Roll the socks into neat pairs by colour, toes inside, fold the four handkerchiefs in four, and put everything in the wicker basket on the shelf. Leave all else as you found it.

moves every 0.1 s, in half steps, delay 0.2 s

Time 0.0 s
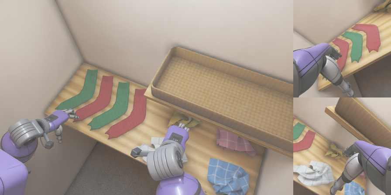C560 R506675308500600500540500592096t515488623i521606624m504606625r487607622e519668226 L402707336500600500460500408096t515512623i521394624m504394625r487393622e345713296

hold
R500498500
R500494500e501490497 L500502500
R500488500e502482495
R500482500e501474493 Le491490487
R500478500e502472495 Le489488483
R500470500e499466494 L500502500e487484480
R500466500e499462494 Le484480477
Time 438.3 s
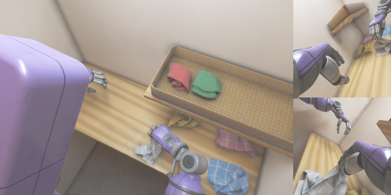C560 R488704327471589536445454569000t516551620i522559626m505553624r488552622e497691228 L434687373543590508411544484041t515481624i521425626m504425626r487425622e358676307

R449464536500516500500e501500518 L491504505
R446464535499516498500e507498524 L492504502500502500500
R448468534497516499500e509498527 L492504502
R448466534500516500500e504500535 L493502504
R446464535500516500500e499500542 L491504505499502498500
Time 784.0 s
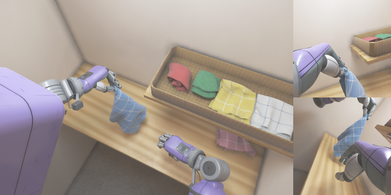C560 R503703312472593525430463561033t515523624i521571625m504571625r487571622e513683220 L461653352554584510467531411000t516460625i521450626m504452625r487453622e371670316

L505494493483474482500
L506494494481472483500e527510494
L506494494482472485500e529506498
L506494494484472484500e533510493
L507496492483474482500
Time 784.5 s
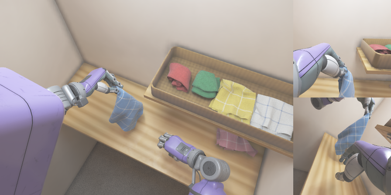C560 R503703312472593525430463561033t515523624i521571625m504571625r487571622e513683220 L463651351563577511491521403000t516460625i521450626m504452625r487453622e377674313

L505494493484476484500
L504496495490484490500
hold
hold
hold
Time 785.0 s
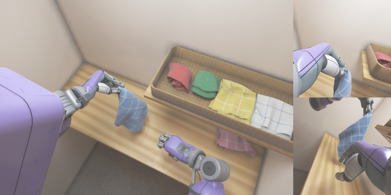C560 R503703312472593525430463561033t515523624i521571625m504571625r487571622e513683220 L465650349570570515512509401000t516460625i521450626m504452625r487453622e386677311

hold
hold
hold
hold
hold
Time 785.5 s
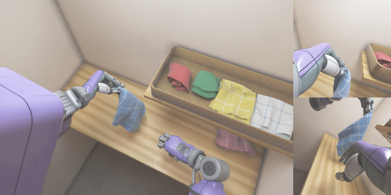C560 R503703312472593525430463561033t515523624i521571625m504571625r487571622e513683220 L465650349569570514511509401000t516460625i521450626m504452625r487453622e386677311

hold
hold
hold
hold
hold
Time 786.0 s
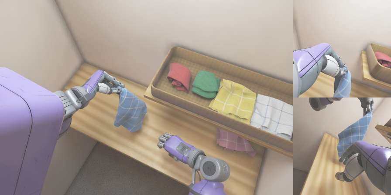C560 R503703312472593525430463561033t515523624i521571625m504571625r487571622e513683220 L465650349569570515511509401000t516460625i521450626m504452625r487453622e386677311

hold
hold
hold
hold
hold
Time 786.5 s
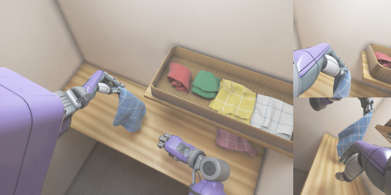C560 R503703312472593525430463561033t515523624i521571625m504571625r487571622e513683220 L465650349569570515511509401000t516460625i521450626m504452625r487453622e386677311

hold
hold
L497500504485504494500
L497500506473508488500
L497502506466510485500
L497502504466510485500
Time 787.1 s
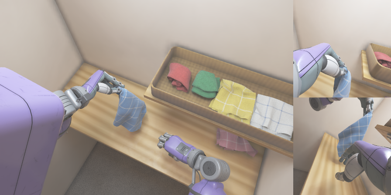C560 R503703312472593525430463561033t515523624i521571625m504571625r487571622e513683220 L464650349571569509510503401000t516460625i521450626m504452625r487453622e386677311

L497502504469510485500
L496502505469510485500
L497504506468510484500
L497502506466510485500
L498502505466510485500
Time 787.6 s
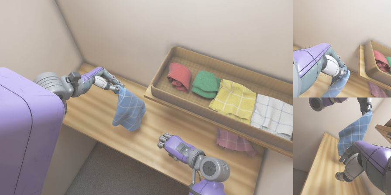C560 R503703312472593525430463561033t515523624i521571625m504571625r487571622e513683220 L464650350579560486500476403000t516460625i521450626m504452625r487453622e388677310

L497502504466510485500
L497506504468510484500e503500501
L497506504469510485500e490496506
L498506505469512485500e484494509
L498502505470510487500
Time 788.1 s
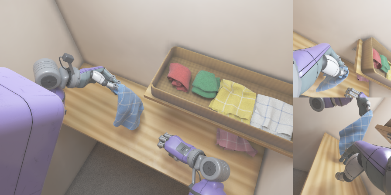C560 R503703312472593525430463561033t515523624i521571625m504571625r487571622e513683220 L464650350584540464487450414000t516460625i521449626m504452625r487453622e390678310

L497502504479506491500
hold
hold
hold
hold
